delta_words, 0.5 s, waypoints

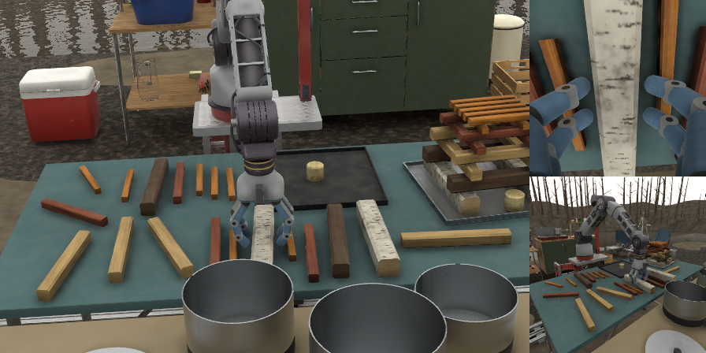R -37 784 1323, 0 100 0, 100 0 -3, 52, tips 18 -34 146, 18 34 146, -18 35 146, -18 -35 146. Base. Camera 820, -2 44 90, 100 4 0

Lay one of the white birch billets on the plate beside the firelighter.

R down 2 tipaway 0 close 30t500520496i500475495m500473494r500526495 B500500500
